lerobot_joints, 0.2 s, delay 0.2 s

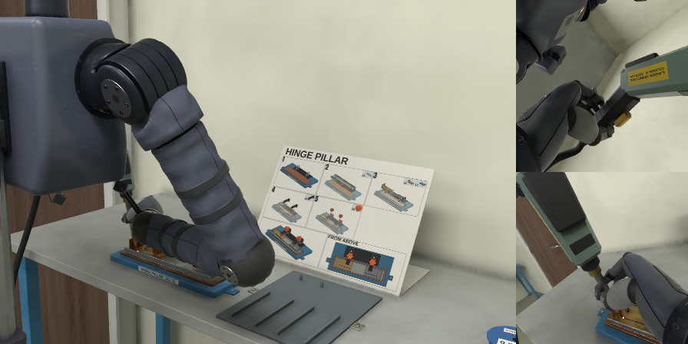R joints 24 21 -85 106 -50 -29 136, 332 180 110, -1 89 -45, 93 17 32, 0, tips 13 39 123, 18 47 124, 6 45 62, -10 43 56, -22 42 51. L joints -51 41 11 130 3 60 -35, 312 226 333, 90 -24 37, 42 75 -52, 30, tips 16 -22 124, 21 -68 125, 4 -67 125, -12 -65 122, -28 -88 110. Torso joints 836. Base. Camera -451 -894 535, 74 63 -23, 65 -76 3
{"right_j1.pos": 24.0, "right_j2.pos": 21.0, "right_j3.pos": -85.4, "right_j4.pos": 106.1, "right_j5.pos": -49.7, "right_j6.pos": -28.8, "right_j7.pos": 136.1, "right_grip.pos": 0, "right_thumb_x.pos": 13.3, "right_thumb_y.pos": 38.9, "right_thumb_z.pos": 122.9, "right_index_x.pos": 17.7, "right_index_y.pos": 46.9, "right_index_z.pos": 124.1, "right_middle_x.pos": 6.0, "right_middle_y.pos": 45.0, "right_middle_z.pos": 62.5, "right_ring_x.pos": -9.9, "right_ring_y.pos": 43.2, "right_ring_z.pos": 56.1, "right_little_x.pos": -21.8, "right_little_y.pos": 42.1, "right_little_z.pos": 50.8, "left_j1.pos": -51.1, "left_j2.pos": 41.0, "left_j3.pos": 11.3, "left_j4.pos": 130.4, "left_j5.pos": 2.7, "left_j6.pos": 59.8, "left_j7.pos": -35.4, "left_grip.pos": 31, "left_thumb_x.pos": 16.3, "left_thumb_y.pos": -22.2, "left_thumb_z.pos": 124.3, "left_index_x.pos": 21.5, "left_index_y.pos": -67.8, "left_index_z.pos": 125.1, "left_middle_x.pos": 4.0, "left_middle_y.pos": -66.8, "left_middle_z.pos": 124.9, "left_ring_x.pos": -12.4, "left_ring_y.pos": -65.4, "left_ring_z.pos": 121.6, "left_little_x.pos": -27.8, "left_little_y.pos": -87.8, "left_little_z.pos": 109.7, "t1.pos": 836.1, "forward.pos": 0.0, "left.pos": 0.0, "turn_left.pos": 0.0}

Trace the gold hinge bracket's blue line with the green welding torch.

{"right_j1.pos": 23.7, "right_j2.pos": 21.8, "right_j3.pos": -85.0, "right_j4.pos": 106.6, "right_j5.pos": -50.4, "right_j6.pos": -28.4, "right_j7.pos": 136.4, "right_grip.pos": 0, "right_thumb_x.pos": 16.2, "right_thumb_y.pos": 65.9, "right_thumb_z.pos": 110.9, "right_index_x.pos": 22.7, "right_index_y.pos": 19.9, "right_index_z.pos": 108.1, "right_middle_x.pos": 6.0, "right_middle_y.pos": 45.0, "right_middle_z.pos": 62.4, "right_ring_x.pos": -10.0, "right_ring_y.pos": 43.5, "right_ring_z.pos": 56.0, "right_little_x.pos": -21.5, "right_little_y.pos": 42.1, "right_little_z.pos": 50.7, "left_j1.pos": -50.9, "left_j2.pos": 41.1, "left_j3.pos": 11.0, "left_j4.pos": 131.1, "left_j5.pos": 2.3, "left_j6.pos": 58.9, "left_j7.pos": -35.7, "left_grip.pos": 16, "left_thumb_x.pos": 7.8, "left_thumb_y.pos": -53.2, "left_thumb_z.pos": 113.4, "left_index_x.pos": 20.6, "left_index_y.pos": -52.9, "left_index_z.pos": 120.6, "left_middle_x.pos": 4.3, "left_middle_y.pos": -60.6, "left_middle_z.pos": 123.4, "left_ring_x.pos": -11.9, "left_ring_y.pos": -62.6, "left_ring_z.pos": 120.7, "left_little_x.pos": -27.9, "left_little_y.pos": -88.9, "left_little_z.pos": 109.7, "t1.pos": 836.5, "forward.pos": 0.0, "left.pos": 0.0, "turn_left.pos": 0.0}
